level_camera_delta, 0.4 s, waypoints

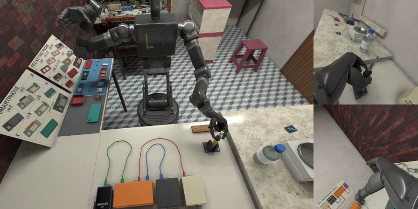R -388 283 719, 35 13 -93, -89 -26 -37, 96, tips 15 -12 123, 21 106 124, 4 106 125, -13 107 122, -28 104 102. L 300 685 317, -5 57 -82, -100 0 6, 16, tips 15 -25 124, 15 -69 125, 6 -43 74, -10 -40 66, -22 -39 60. Base. Camera 798, -2 79 61, 100 2 0

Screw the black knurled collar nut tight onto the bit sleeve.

R499500499500500500500 L498500499500474500499t500500500i500500500m500500500r500500500l500500500 B500500500
